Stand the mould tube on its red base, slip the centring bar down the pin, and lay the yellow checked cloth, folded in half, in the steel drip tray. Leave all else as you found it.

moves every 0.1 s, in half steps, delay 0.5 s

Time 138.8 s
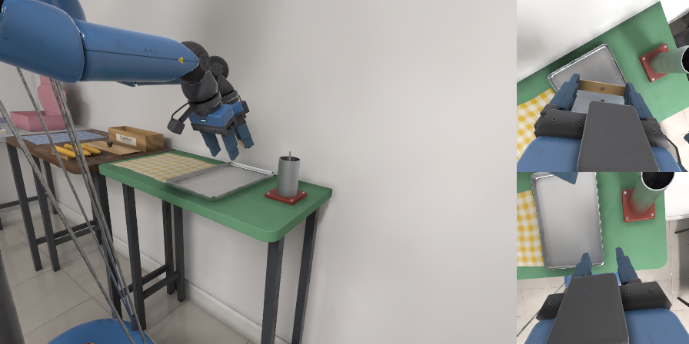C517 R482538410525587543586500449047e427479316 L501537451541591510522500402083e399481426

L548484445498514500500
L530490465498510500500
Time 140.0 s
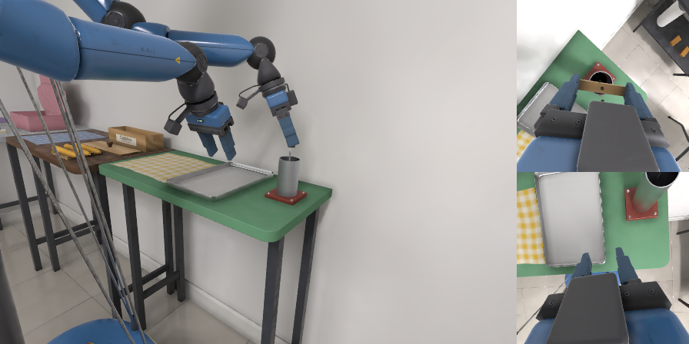C517 R481538410525587543587500450047e427479316 L526530423542591497495500400083e423466420

L502526500
L502524500
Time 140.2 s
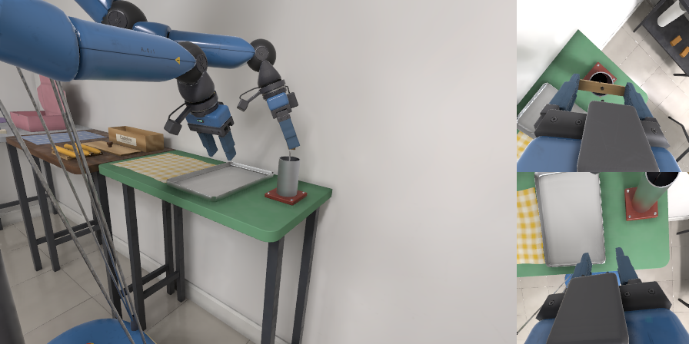C517 R482538410525587543587500450047e427479316 L527532423542591498495500400083e424465420

L502514500
hold
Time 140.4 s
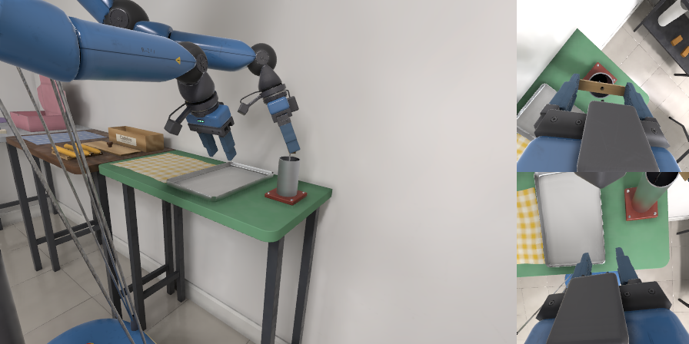C517 R481538410525587543587500450047e427479316 L527535423542591498495500400083e424465420

hold
L502500500500500500511
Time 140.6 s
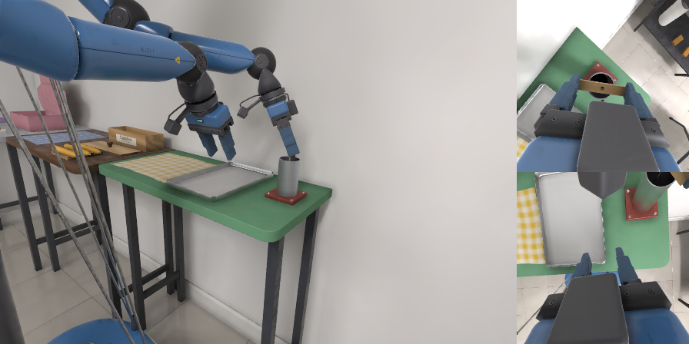C517 R481538410525587543587500450047e427479316 L527537423542591498495500400083e425464420

hold
hold
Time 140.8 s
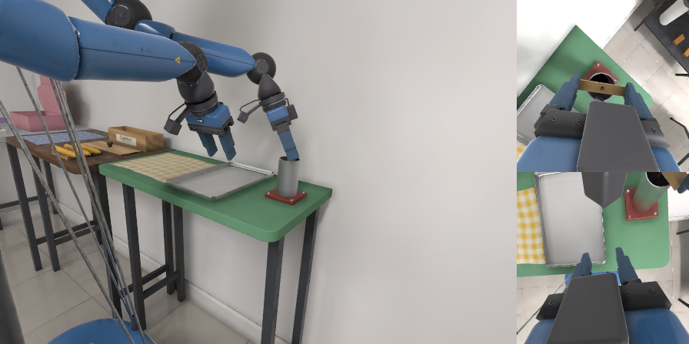C517 R481538410525587543587500450047e427479316 L527539423542591498495500400083e426463420

hold
hold
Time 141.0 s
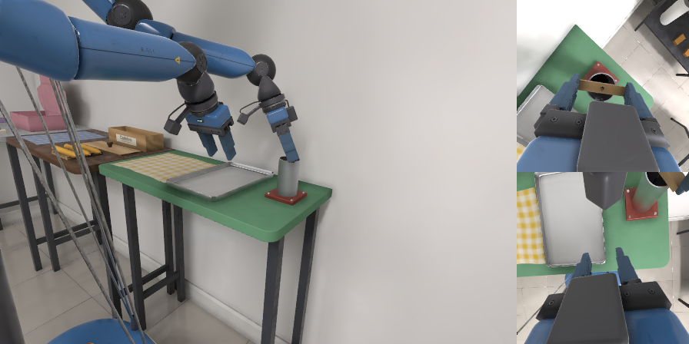C517 R481538410525587543587500450047e427479316 L527539423542591498495500400083e426463420

L498500500
hold
hold
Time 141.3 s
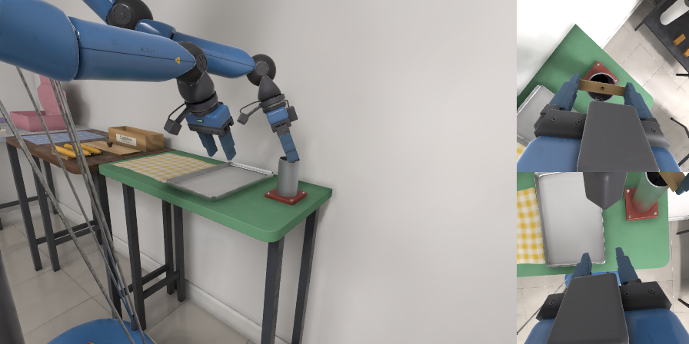C517 R481538410525587543587500450047e427479316 L527539423542591498495500400094e426463420

L498496500
L494480501
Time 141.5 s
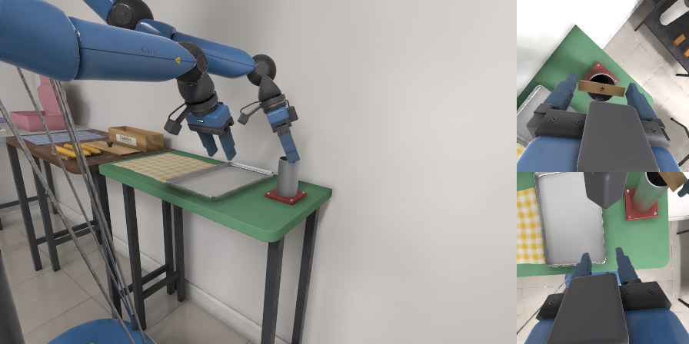C517 R482538410525587543587500450047e427479316 L528540423542591498495500400094e426463420

L484462501500500500460
L460452509500496500460
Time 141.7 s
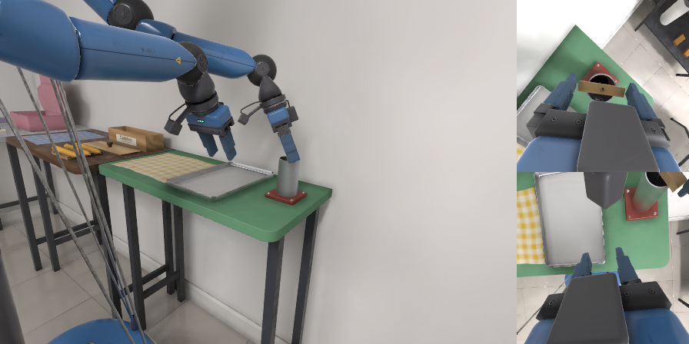C517 R482538410525587543587500450047e427479316 L527540423542591498495500400094e426463420

L434450517500490502460
L410470531499480504500
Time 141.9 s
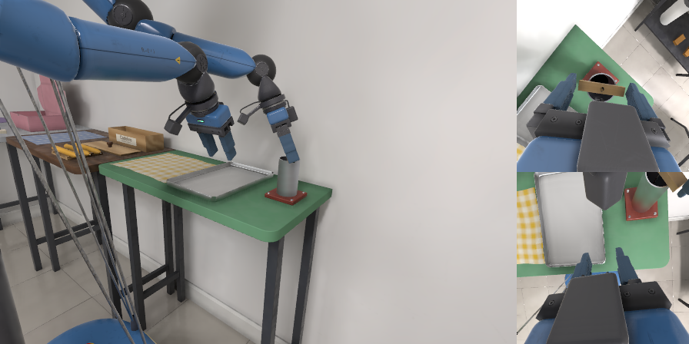C517 R481538410525587543587500450047e427479316 L527540423542591498495500400094e426463420

L389498542497474506460
L380514549497470506500
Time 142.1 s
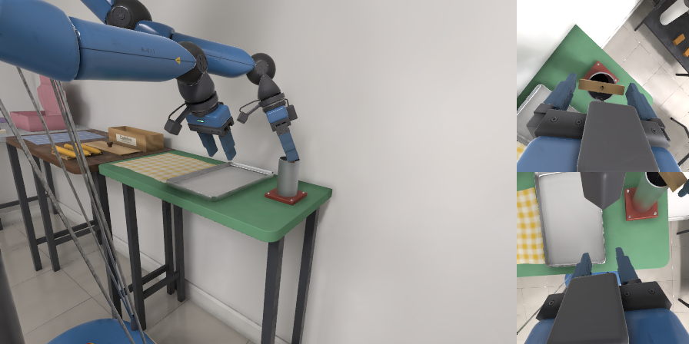C517 R482538410525587543587500450047e427479316 L526535423542591498495500400094e422467420

L378516550497468506500
L380514551497468506500
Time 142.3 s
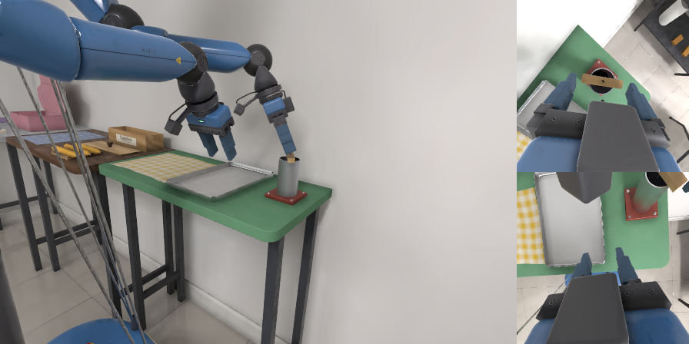C517 R482538410525587543587500450047e427479316 L521531424542591499497500400094e414473420

L378514548497468508500
R493500515 L378516548497468508500
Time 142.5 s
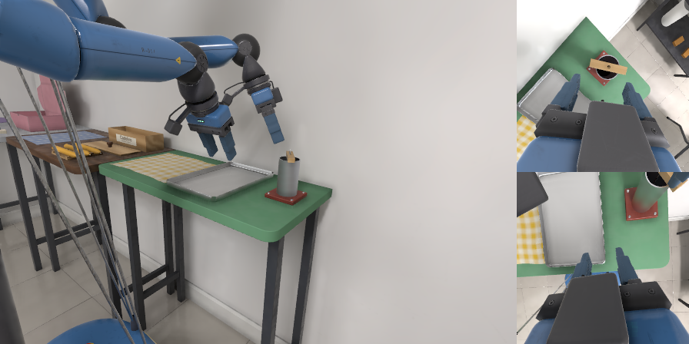C517 R481538410525587543587500450047e427479316 L507529429540592502508499400059e404479421

R484500534 L378516548499470506500
R472500558498500502500 L378516548499470506500
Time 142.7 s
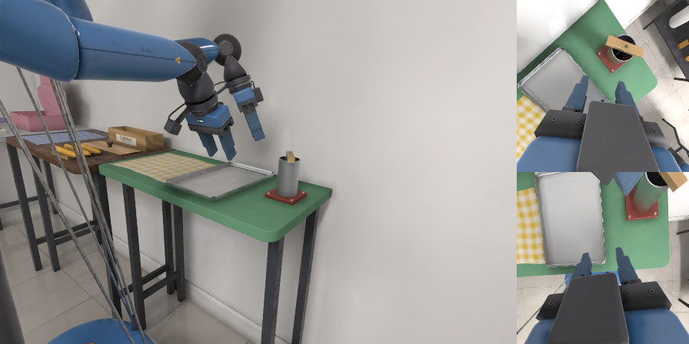C517 R481538410525587543587500450047e427479316 L497530433539592505517498401048e393484421

R464502581 L378516550497468508500
R457500596498500502500 L378516550497468508500
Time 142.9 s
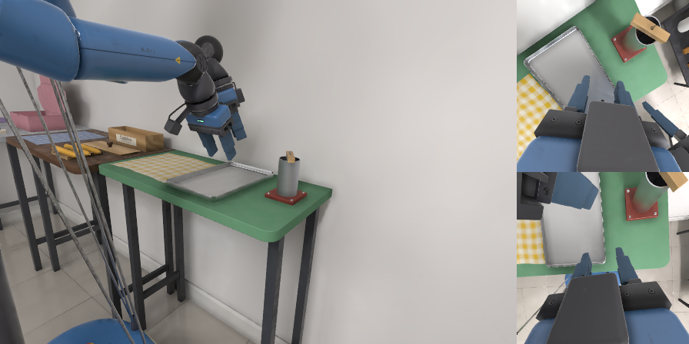C517 R482538410525587543587500450047e427479316 L481532440535593509531497405048e382487421

R454500604496500501500 L378516548499468508500
R451500607495500503500 L378514548499468506500
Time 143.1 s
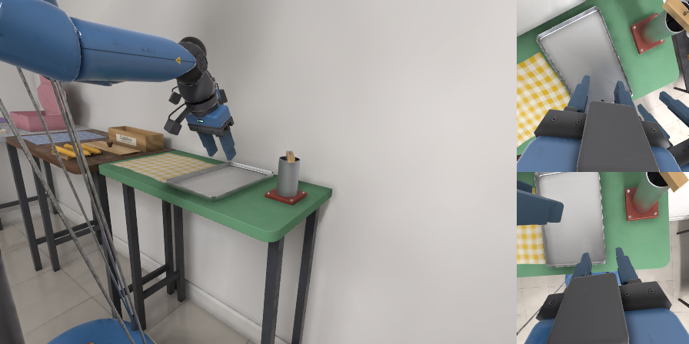C517 R480538413525587543587500450047e431481316 L468533445532594512542497409048e372489419

R451500607 L378514548497470506500
R451498607498500502500 L387514544497472506500
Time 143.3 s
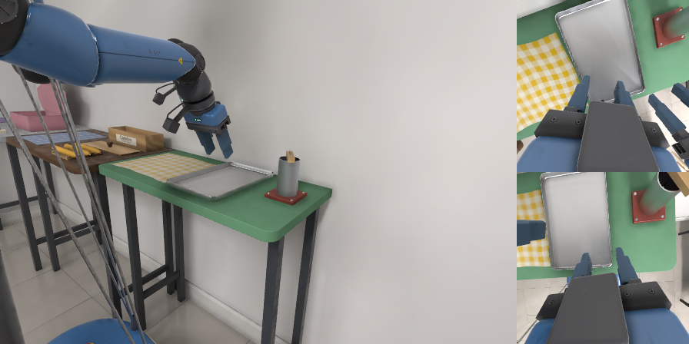C517 R477538419524587543587500450047e439484321 L458534449530595514549497413048e362490417

R449498607498500502500 L398512540499474506500
R452500605497500504500 L422510529499478506500
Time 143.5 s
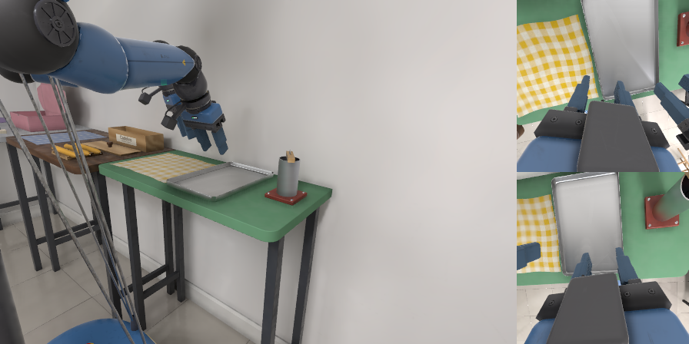C517 R472538430524588542587500450047e445487330 L444536454525595516559497420048e354489413

R454500606497500504500 L450508520499486504500
R453498608495500503500 L476504512
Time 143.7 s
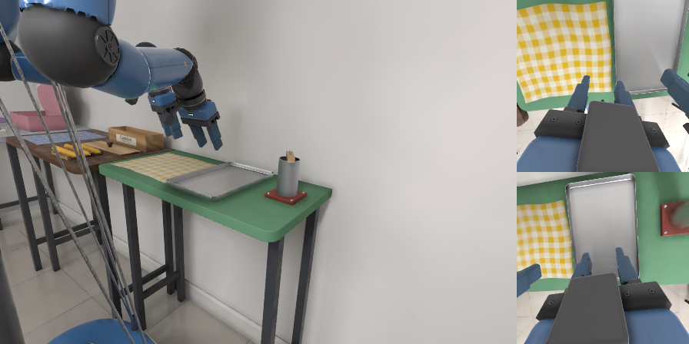C517 R467539442523589540586500450047e447489342 L431537459522596518568498427048e348488408

R451498607 L491502505
R452500605498500502500
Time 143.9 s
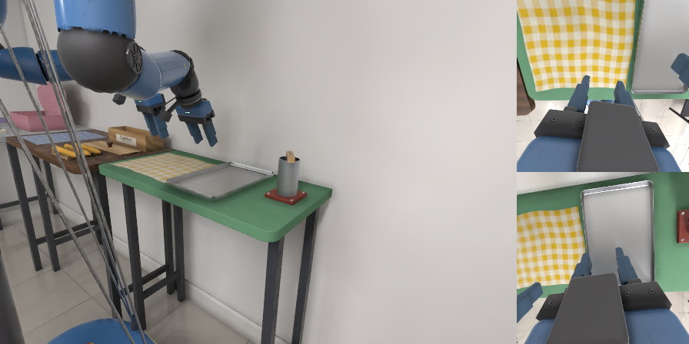C517 R460539457523589539586500449047e448490355 L416539465517597519577499436048e345487403

R452500603498500502500 L500500500500498500500
R455498598497500504500
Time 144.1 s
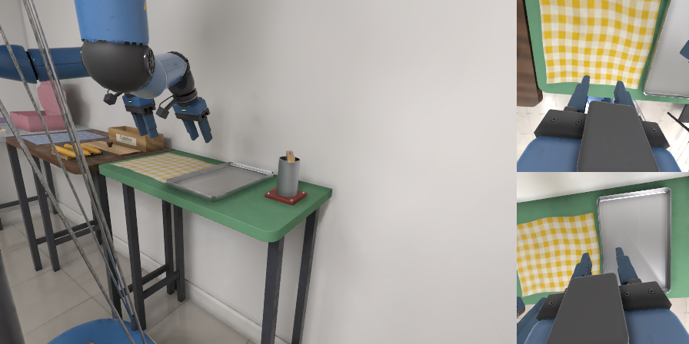C517 R456539466522590538586500449047e447488367 L411539466515597519580499440048e345486400

R461498585
R473498562500500502500
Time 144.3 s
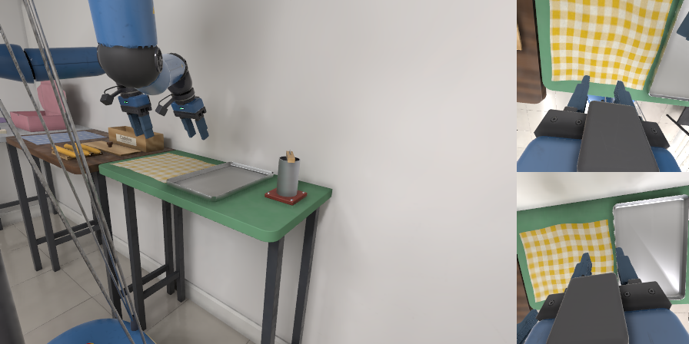C517 R451539478522590537586500449047e445485380 L410540467515597519581499441048e345486399

R483500540 L500500498
R491500519
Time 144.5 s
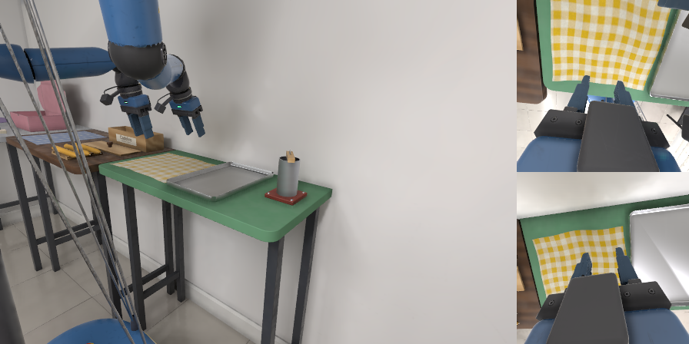C517 R446539490522591536586500449047e442480393 L410540468514597519581500441048e345486400

hold
hold
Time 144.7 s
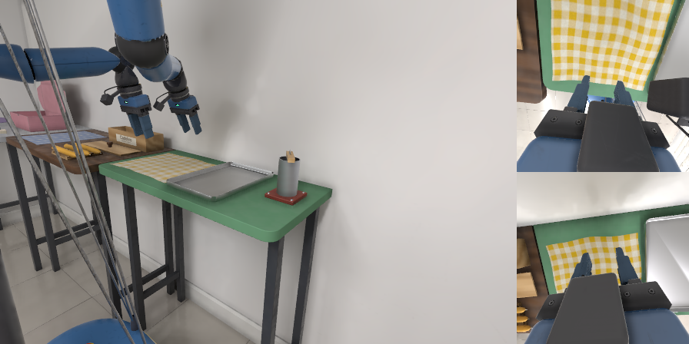C517 R441539500521592535586500449047e440473404 L410540468514597519581500442048e345486400

hold
hold
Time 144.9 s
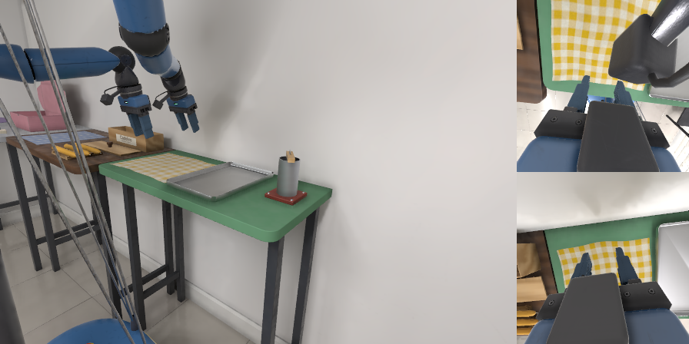C517 R438539507521592534586500449047e438468410 L410540468514597519581499442048e345486400

R500508500e500506502 L500508500e500508500
R500522500e500520502 L500522500e500522500
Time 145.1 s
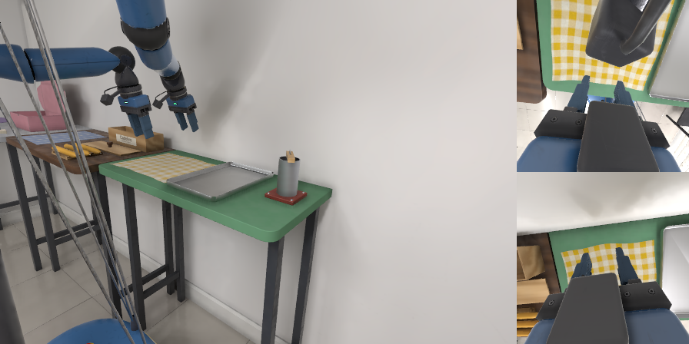C517 R437539508520592534586500449047e438467411 L410540467514597519581500442048e344486400

R500536500e500534502 L500536500e500536500
R500546500e499538504 L500548500e500542500
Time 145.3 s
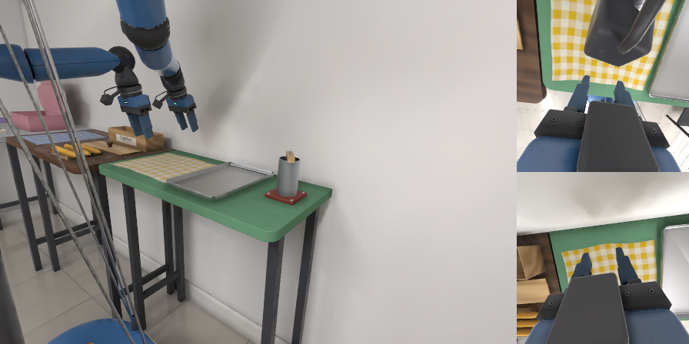C517 R437539508520592534586500449047e438467411 L410540467514597519581500442048e345486399

R500550500e499538504 L500550500e500542500
R500544500e500538502 L500544500e500540500
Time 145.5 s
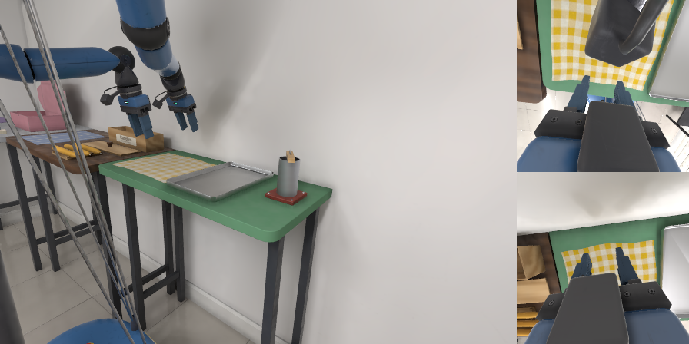C517 R437539508520592535586500449047e438468411 L410540467514597519581500442048e345487399

R500536500e500540500 L500536500e500540500
R500536500e500540500 L500536500e500540500
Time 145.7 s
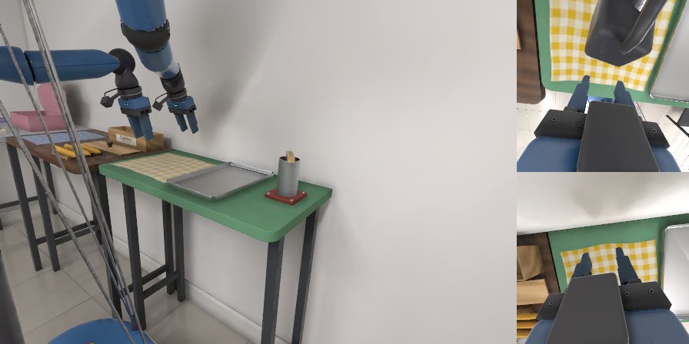C517 R437542508520592534586500449047e438471411 L410543467514597519581500442048e344490400

R500538498e500540500 L500536500e500540500
R500532500e500540500 L500532500e500540500
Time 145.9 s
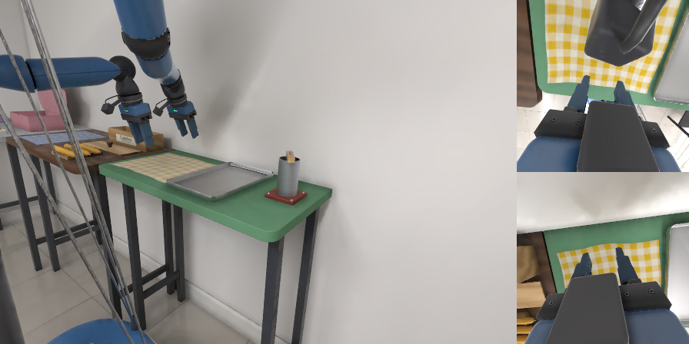C517 R437549508520592534586500449047e438476411 L410551467514597519581500442048e344495400

R500520500e500538498 L500520500e500534500
hold
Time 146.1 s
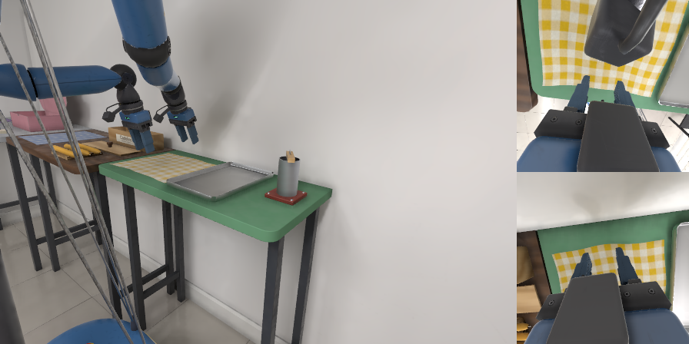C517 R437553508520592534586500449047e438480411 L410554467514597519581500442048e344499400

hold
hold
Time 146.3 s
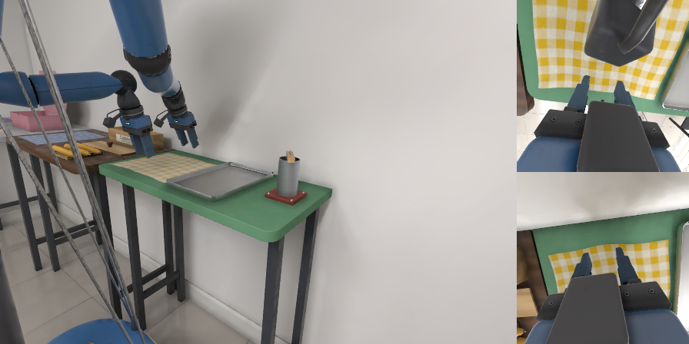C517 R437558508520592534586500449047e438484411 L410559467514597519581500442048e345504400

hold
hold
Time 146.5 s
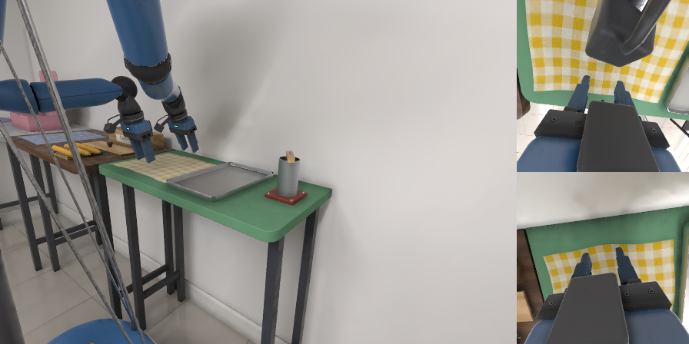C517 R437560508520592534586500449047e438489411 L410561467514597519581500442048e345508399

R500512500 L500518498
R500524500 L501534496502500502500
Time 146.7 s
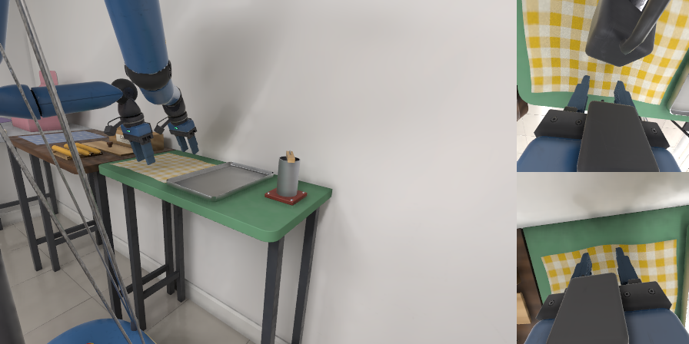C517 R437560508520592534586500449047e438489411 L410561468515597519581499442048e345508400

R502530500498500500500 L501534496
R502528500 L500526498
